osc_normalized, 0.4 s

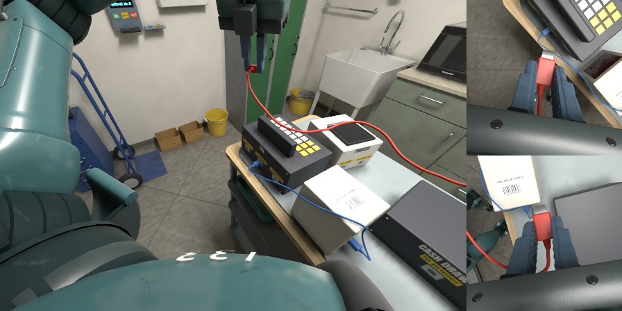R 471 -194 411, 14 21 -97, 87 -50 1, 17. L 471 201 411, 27 1 -96, 8 -100 1, 17. Base. Head 30 45. Camera 100 40 540, 61 35 -71, 50 -87 0

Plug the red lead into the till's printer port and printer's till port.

[0.000, 0.000, 0.031, 0.000, 0.000, 0.000, 0.84, 0.000, 0.000, 0.031, 0.000, 0.000, 0.000, 0.84, 0.000, 0.000, 0.000, 0.000, 0.000]
